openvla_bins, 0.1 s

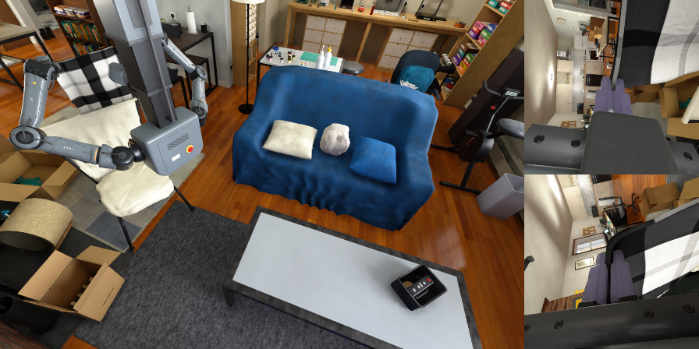R -869 -791 1372, -97 -7 23, 12 70 70, 7. L -1089 -561 1145, -60 -45 65, 7 79 61, 3. Base. Camera 1310, 5 -67 -74

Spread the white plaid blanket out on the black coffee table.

128 128 128 128 128 128 1 128 128 128 128 128 128 3 105 126 136
